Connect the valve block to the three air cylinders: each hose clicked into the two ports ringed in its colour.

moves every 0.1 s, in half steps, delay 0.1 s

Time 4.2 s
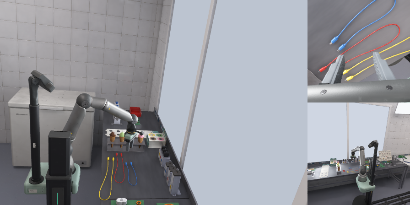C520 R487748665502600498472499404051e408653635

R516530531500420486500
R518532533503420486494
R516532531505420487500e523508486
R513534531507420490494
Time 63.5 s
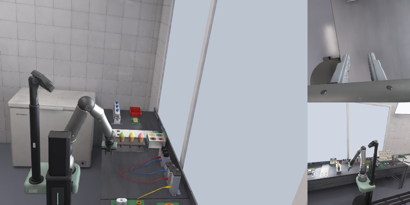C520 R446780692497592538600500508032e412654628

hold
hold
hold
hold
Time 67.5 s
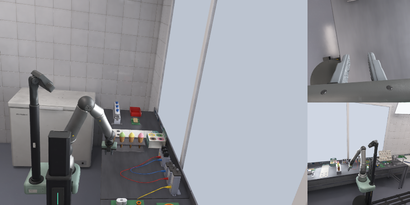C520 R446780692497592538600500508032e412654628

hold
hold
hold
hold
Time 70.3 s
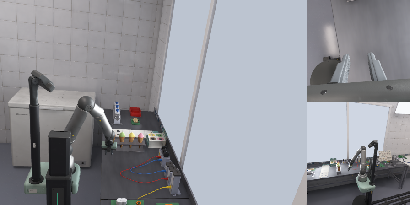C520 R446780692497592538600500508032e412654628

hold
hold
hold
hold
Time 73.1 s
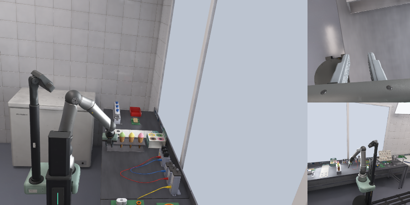C520 R446763692497592538600500508032e391648633

hold
hold
hold
hold
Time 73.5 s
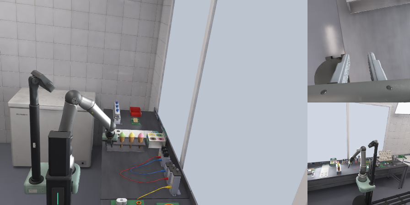C520 R446763692497592538600500508032e391648633

hold
hold
hold
hold
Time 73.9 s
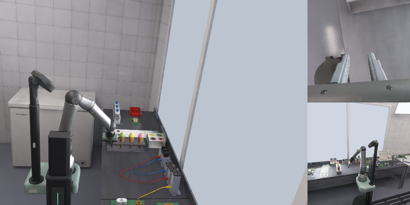C520 R446763692497592538600500508032e391648633

hold
hold
hold
hold
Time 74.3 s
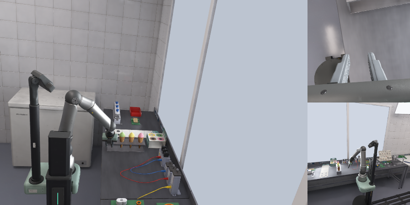C520 R446763692497592538600500508032e391648633

hold
hold
hold
hold
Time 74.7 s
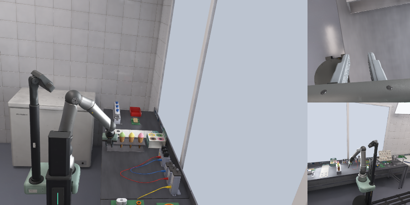C520 R446763692497592538600500508032e391648633

hold
hold
hold
hold
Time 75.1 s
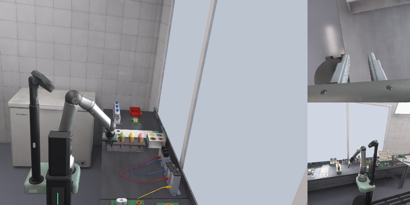C520 R446763692497592538600500508032e391648633

hold
hold
R510500493500504500500
R523500484500508500500
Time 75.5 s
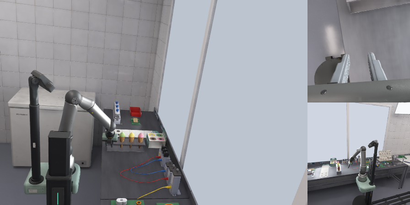C520 R446763692497592538600500508032e391648633

R545500471500516500500
R563500459500524500500
R582500444500532500500e536506471
R596500436501538499500
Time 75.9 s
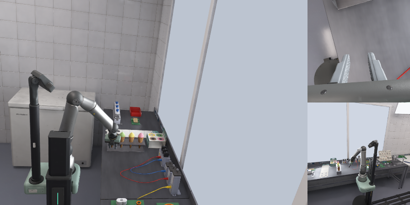C520 R458763684503592538600500493032e397649629

R605500430501540499500
R605500427500540500500
R605500427501540499500
R605500427501540499500
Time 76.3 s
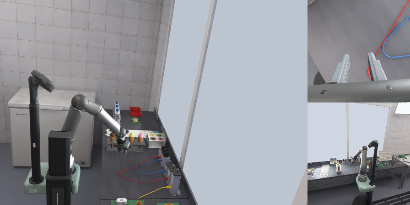C520 R477763671513592537594500467032e404651623

R606500426501542499500
R605500427501542499500
R605500427501540499500
R605500427500540497500
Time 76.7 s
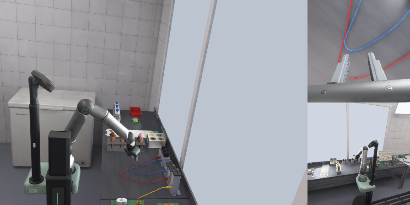C520 R503763652525591532577501436032e418657618

R605500427500542497500
R603500429500542497500e553532491
R605502427500540497500
R604506426501540499500
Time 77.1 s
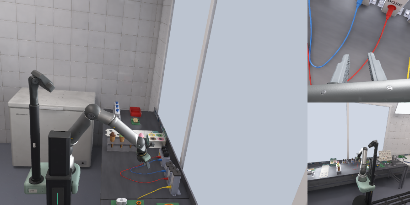C520 R524763638534591524557500418032e427662616

R602516430501540499500
R599526436500540497500
R585532450500534497500
R564534463499526499500
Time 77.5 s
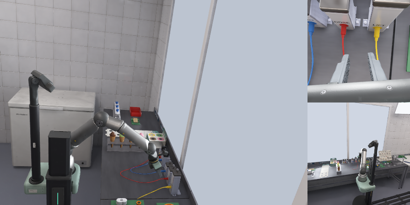C520 R546766622540591513529501404032e441673616

R543528476499516499500
R526520489
R510510496
hold
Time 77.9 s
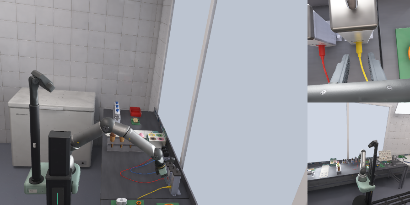C520 R557772615542591507517500401032e450681618

hold
hold
hold
R507508502
R514518503
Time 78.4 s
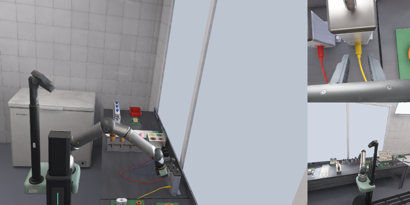C520 R557773615542590507517500401032e451682618

R520532503
R521538505
R517538503
R508530500
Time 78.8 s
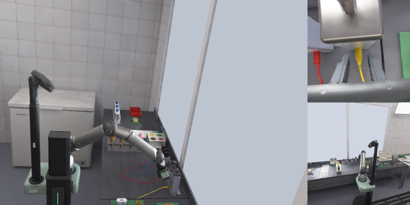C520 R561780616542590507517500401032e455689618

R503520500
R500510500
hold
hold
